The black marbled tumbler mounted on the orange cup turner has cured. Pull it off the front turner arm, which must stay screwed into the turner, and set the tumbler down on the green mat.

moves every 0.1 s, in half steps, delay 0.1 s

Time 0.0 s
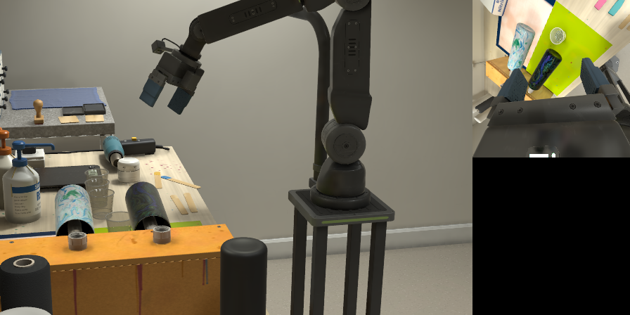C517 R462597680452587494552534579094

hold
R503504490499504498500
R505512474496508498500
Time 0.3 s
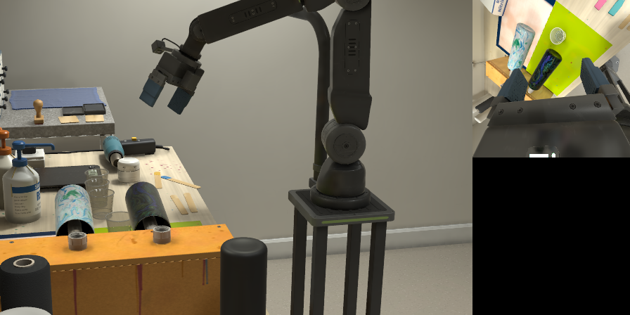C517 R462597680452588494552534578094

R510524450490516497500
R515534429486524495500
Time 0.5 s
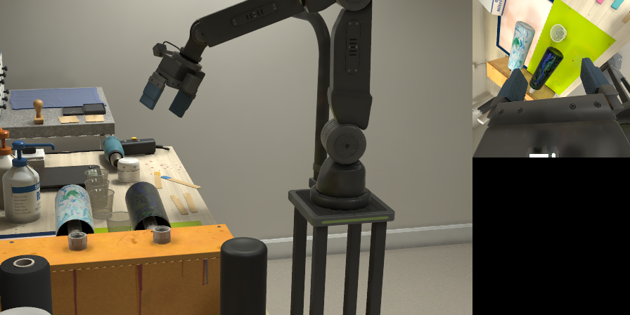C517 R463599676453588494555535575094

R516540418485530494500
R517542415485532494500
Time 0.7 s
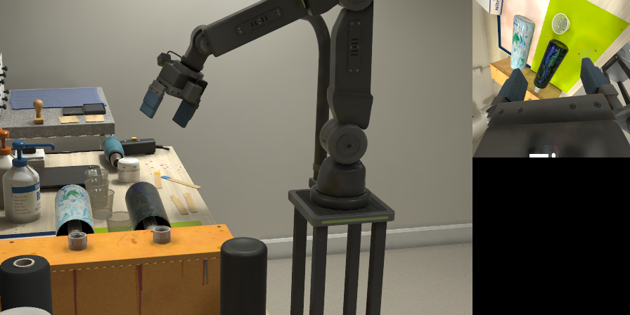C517 R465603668454589494563537568094

R515544416482532493500
R512548416482532493500
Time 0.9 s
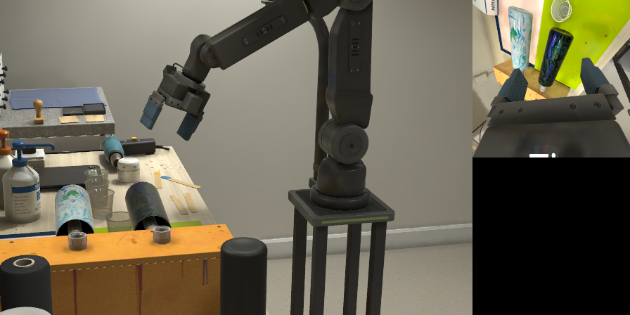C517 R466608659455589495572539558094

R511552417482532493500
R509554418482532493500
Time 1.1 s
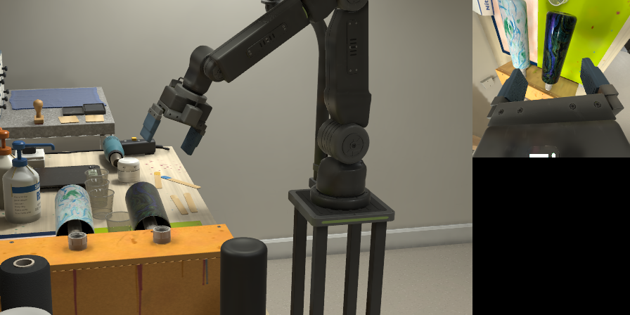C517 R467613650457590495579541547094

R505556426482530493500
R499558438484528495500
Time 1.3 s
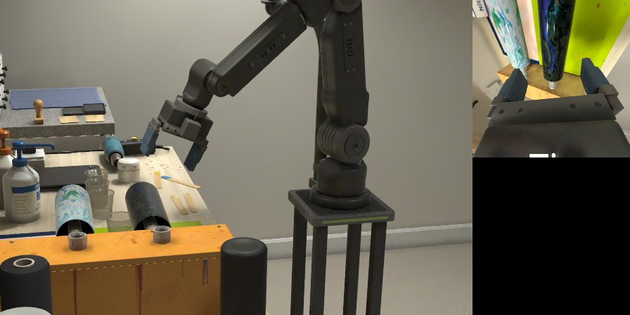C517 R468619642459591494584541535094

R495552456486522495500
R492540476490516497500
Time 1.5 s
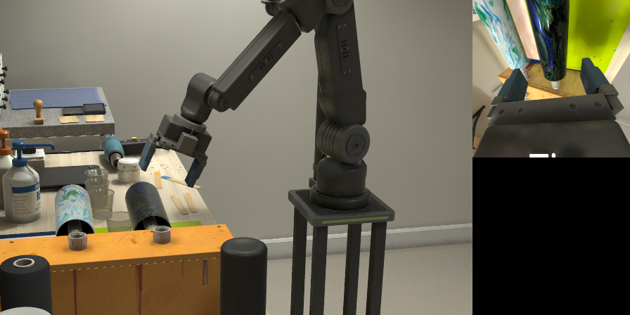C517 R468625636460591493588541524094

R492524489494508499500
hold
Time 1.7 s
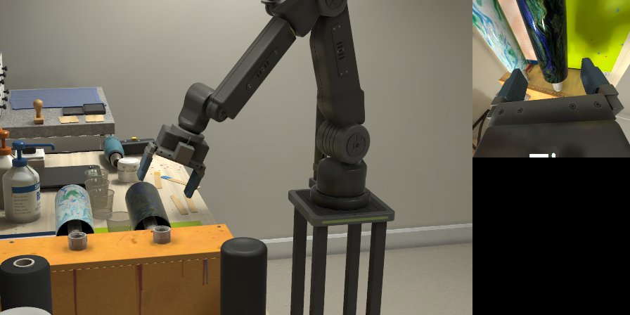C517 R467629634460591492589541519094

R500502500499500498500
hold
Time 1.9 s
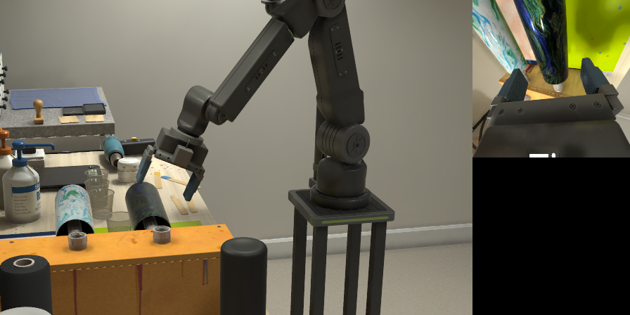C517 R467630633460591492590541518094

hold
R497502500
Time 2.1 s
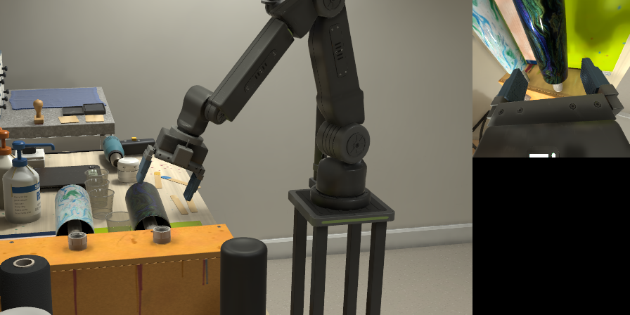C517 R467630633461592492590540518094

R492516499
R484534499501500502500
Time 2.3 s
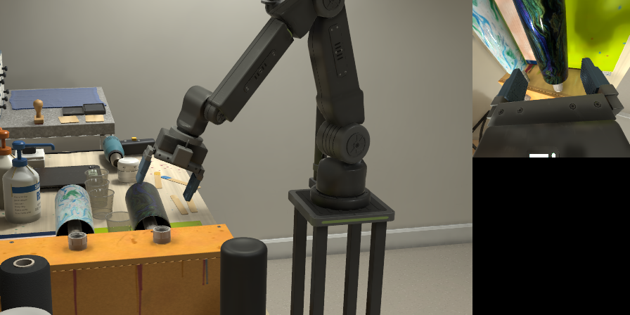C517 R467630633461592492590540518094

R478552497
R472564496
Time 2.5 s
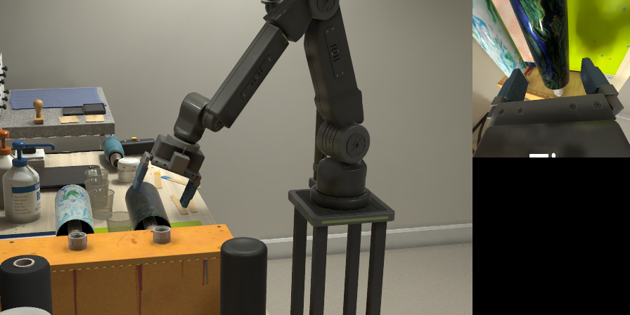C517 R465634633460591492590541518094

R472560496
R478550497
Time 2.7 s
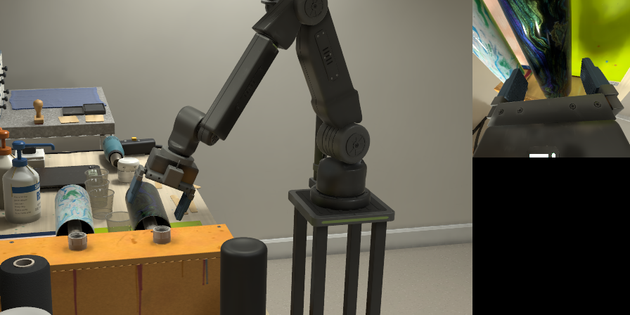C517 R462642633460591492590541518094

R485536496
R490524497
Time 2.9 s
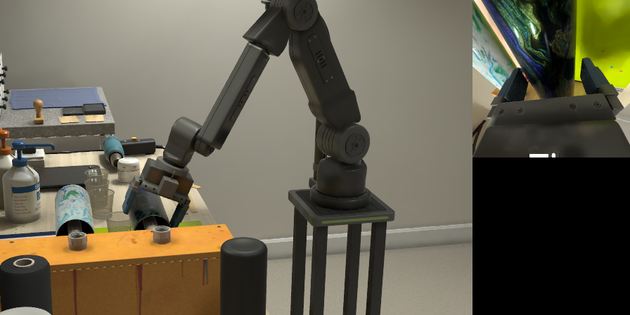C517 R459646632460591492590541518094

R494512499
hold
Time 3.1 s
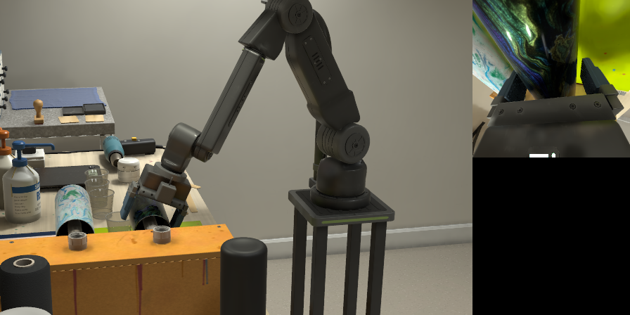C517 R459649632460591492590541518094

hold
R500498500500500500460
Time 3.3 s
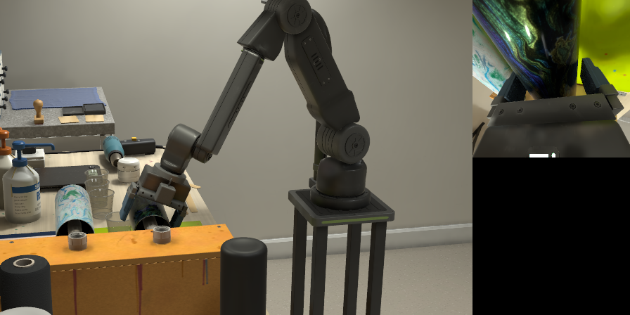C517 R458649632460591492590541518094

R500500500500500500460
R500500500500500500460
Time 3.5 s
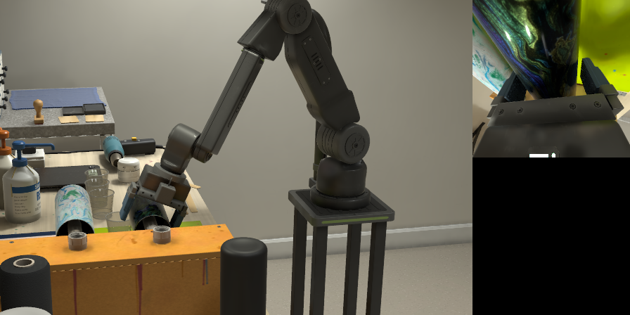C517 R458649632460591492590541518094

R501500502500500500460
R500500500500500500460
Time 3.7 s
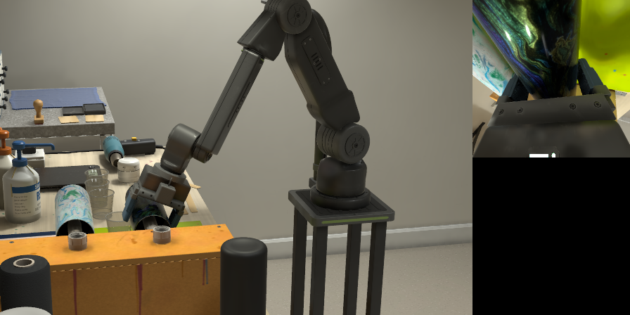C517 R458649632460591492590541518078

R502500499500500500460
R502500499500500500490
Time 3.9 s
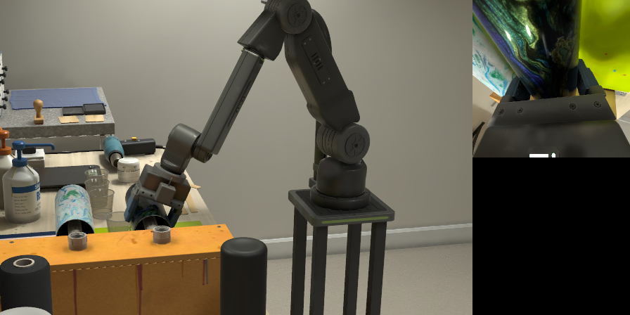C517 R458649632460591492589541518075

R502500499500500500490
R502500499500500500490
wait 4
R499500506
R498500517
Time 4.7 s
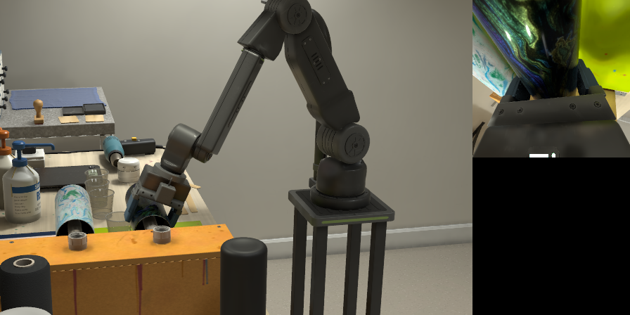C517 R458649632460591492589541518075

R493500538
R489498553
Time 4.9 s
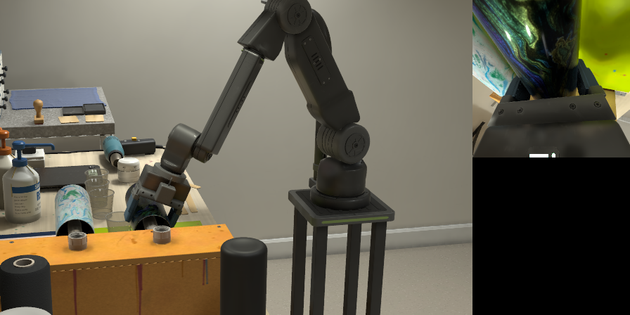C517 R458649633460591492590541518075

R486496562
R484496572
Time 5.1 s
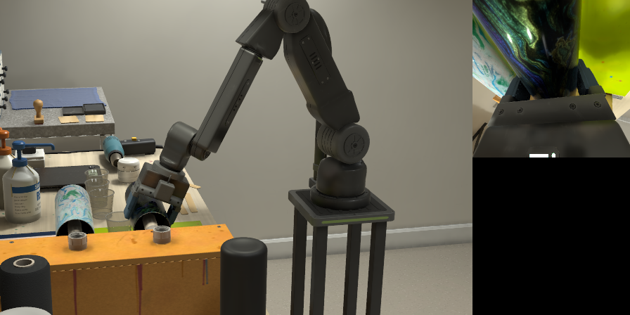C517 R457649639460591492589541518075

R481498579
R482498580
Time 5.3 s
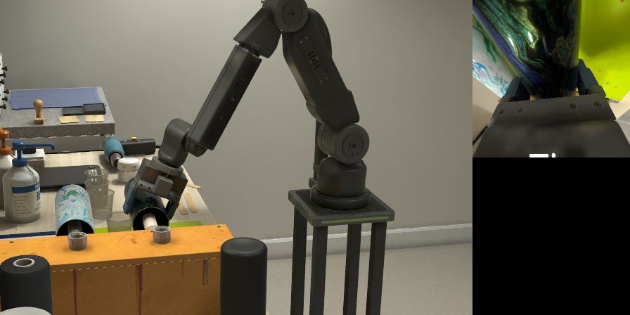C517 R456649646460591491589541518075

R484496582
R482496583
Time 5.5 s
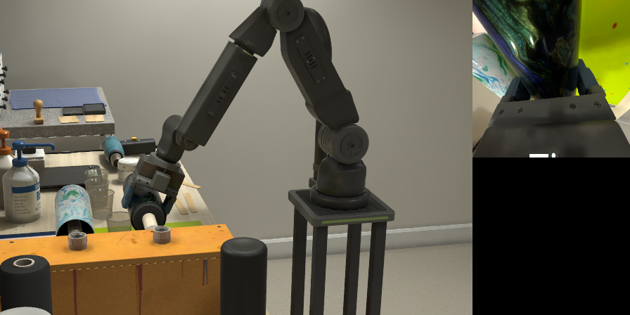C517 R454649654460591491589541518075

R482498583
R485500584
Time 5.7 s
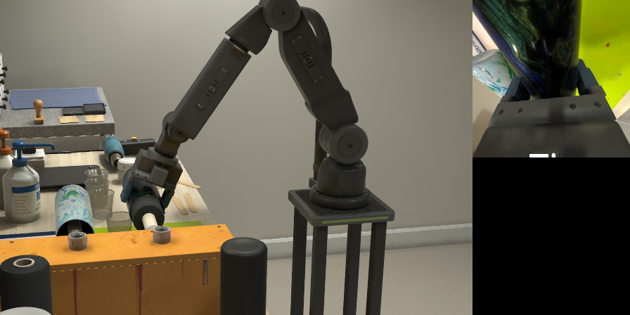C517 R452649663460591491589541518075

R485500581
R484498576
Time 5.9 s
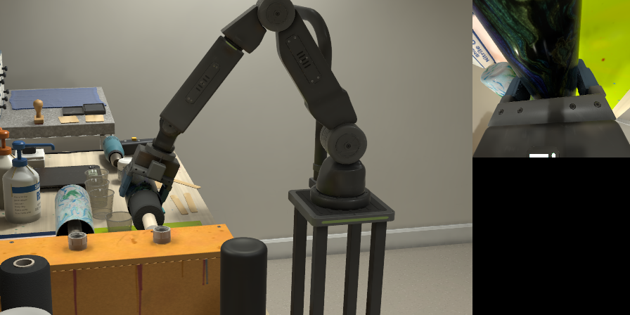C517 R450649672460591491590541518075

R486498565
R491500549
